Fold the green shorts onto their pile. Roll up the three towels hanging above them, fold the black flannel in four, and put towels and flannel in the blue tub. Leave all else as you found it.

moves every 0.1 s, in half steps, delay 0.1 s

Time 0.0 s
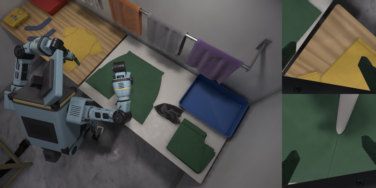C570 R456773365501600500402501521110e459751295 L354766402500600500402500521110e281736408

hold
E499490
E498466
E495432
E493400
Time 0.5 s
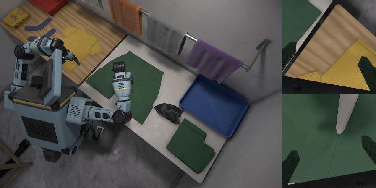C570 R456773365501600500402501521110e459751295 L354766402500600500402500521110e281736408

E491378
E491372
E491383
E493409
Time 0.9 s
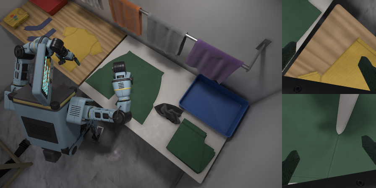C570 R456773365501600500402501521110e459751295 L354766402500600500402500521110e281736408

E496445
hold
hold
hold
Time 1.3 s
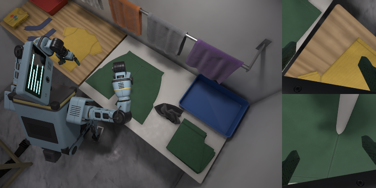C570 R456773365501600500402501521110e459751295 L354766402500600500402500521110e281736408

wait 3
E503502
E520509
E549521
E584536
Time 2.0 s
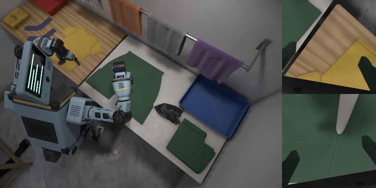C570 R456773365501600500402501521110e459751295 L354766402500600500402500521110e281736408

E611547
E626554
E624553
E605544
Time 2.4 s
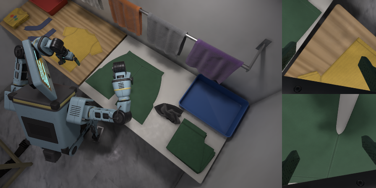C570 R456773365501600500402501521110e459751295 L354766402500600500402500521110e281736408

E571530
hold
hold
hold
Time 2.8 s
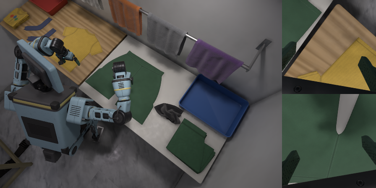C570 R456773365501600500402501521110e459751295 L354766402500600500402500521110e281736408

hold
hold
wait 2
E510505
E535517
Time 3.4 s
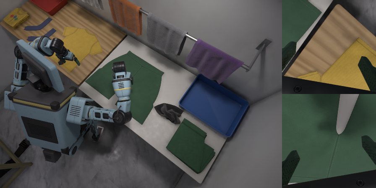C570 R456773365501600500402501521110e459751295 L354766402500600500402500521110e281736408

E569534
E599550
E617559
E617559
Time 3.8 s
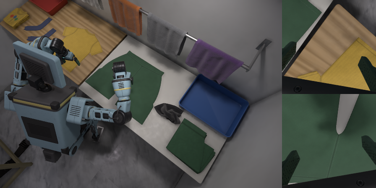C570 R456773365501600500402501521110e459751295 L354766402500600500402500521110e281736408

E598549
E565532
hold
hold
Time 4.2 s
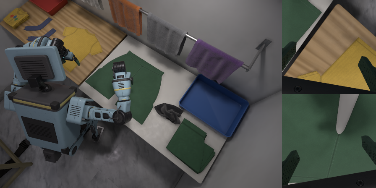C570 R456773365501600500402501521110e459751295 L354766402500600500402500521110e281736408

hold
hold
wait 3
B499498498
B498494493
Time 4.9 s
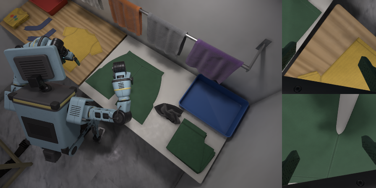C570 R456773365501600500402501521110e459751295 L354766402500600500402500521110e281736408

B497488486
B496483480
B494478474
B492474469
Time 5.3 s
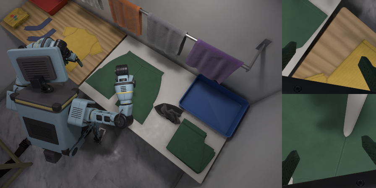C570 R462773358501600500403501525110e463751288 L361766399500600500403500525110e289736407

B491470465
B491468462
B490466459
B489464457
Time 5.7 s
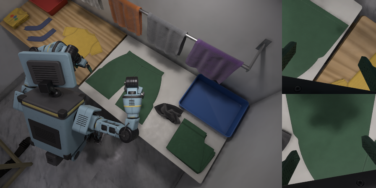C570 R481773333501600500407501536110e474751260 L386766385500600500407500536110e318736401

B489463457
B490464457
B490465458
B490467460
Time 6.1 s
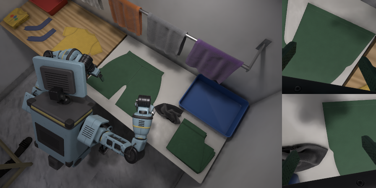C570 R496773306500600500411500546110e480751238 L407766369500600500412500547110e338736394

B491469464
B492473468
B493477472
B494481477
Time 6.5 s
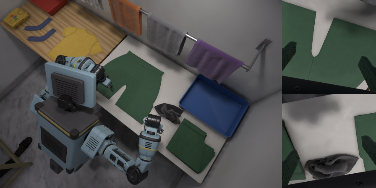C570 R508773279500600500417500556110e484751213 L427766351500600500417499556110e361736384

B496485483
B498491489
B499496495
hold
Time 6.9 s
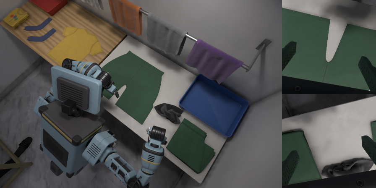C570 R512773265500600500420500560110e485751201 L435766342500600500421499561110e371736378

hold
hold
hold
E493500
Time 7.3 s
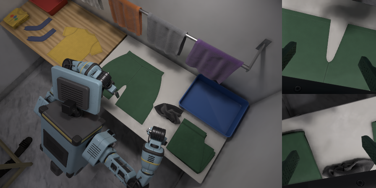C570 R512773265501600500420501561110e485751201 L435766342500600500421500561110e371736378

E471501
E439502
E409502
E394502
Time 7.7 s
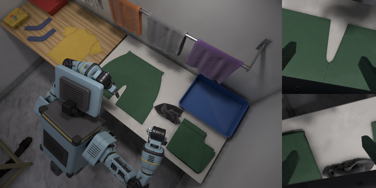C570 R512773265501600500420501561110e485751201 L435766342500600500421500561110e371736378

E399502
E423502
hold
hold
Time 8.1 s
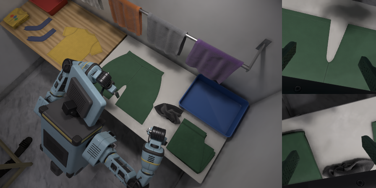C570 R512773265501600500420501561110e485751201 L435766342500600500421500561110e371736378

hold
hold
hold
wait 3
Le509516504
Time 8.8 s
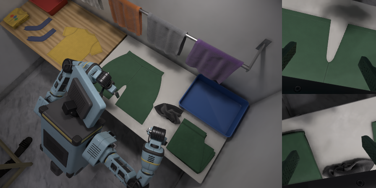C570 R512773265501600500420501561110e485751201 L435766342500600500421500561110e371736378

hold
hold
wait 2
B500502499
B499506496
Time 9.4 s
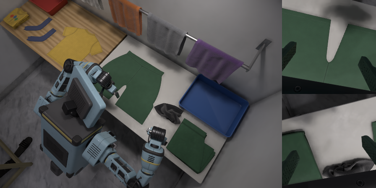C570 R512773265501600500420501561110e485751201 L435766342500600500421500561110e373738378

B499511492
B498517487
B498522484
B498526481
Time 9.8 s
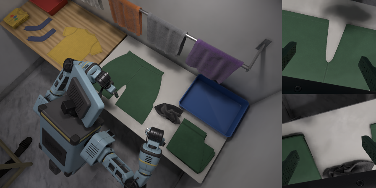C570 R509773264500600500422501562110e480751200 L433766342500600500422500563110e371738380

B498529478
B497532476
B497535474
B497536473
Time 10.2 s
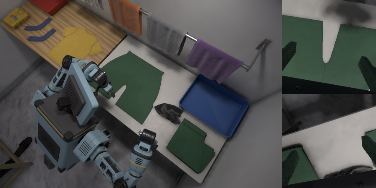C570 R498773261500600500426501567110e465751199 L428766344500600500426500567110e368738386

B497537473
B497537473
B497535473
B497533475
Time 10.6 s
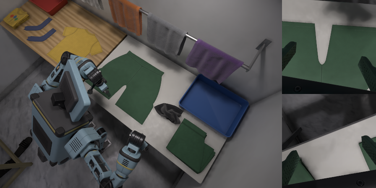C570 R483773258500600500432501573110e446751199 L420766347500600500432500573110e364738394

B497531477
B498528480
B498524482
B498519485
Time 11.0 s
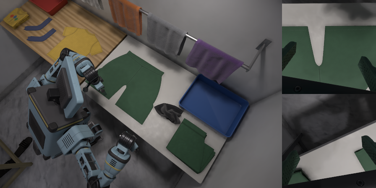C570 R469773257501600500438501578110e426751201 L413766350500600500438500578110e361738401

B498514489
B499509493
hold
hold
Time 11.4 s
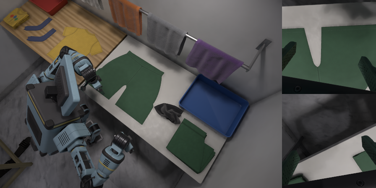C570 R464773256501600500440501580110e421751202 L411766351500600500440500580110e361738403

hold
hold
hold
hold
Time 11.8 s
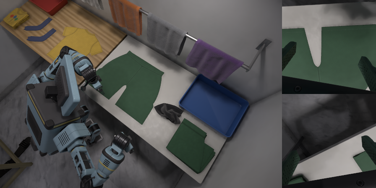C570 R465773256500600500440501580110e421751202 L411766351500600500440500580110e361738403

hold
L509504533503500497500
L518510568505500493497
L521512584505500493500
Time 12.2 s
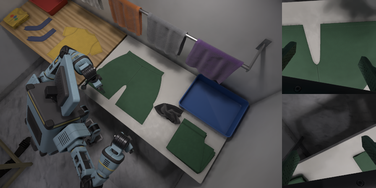C570 R464773256500600500440501580110e421751202 L413767358502600502440500580108e359739407

L521512582507500492500
L522512580507500492500
L522512580505500491497
L523512583505500491500e478510532
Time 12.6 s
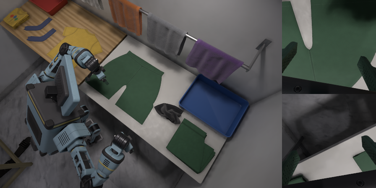C570 R464773256500600500440501580110e421751202 L418770373507600506440500580104e356742413

L521512582507500492500e480506527
L522510580507500492500e480508525
L522510580507500492500
L522510580507498492500
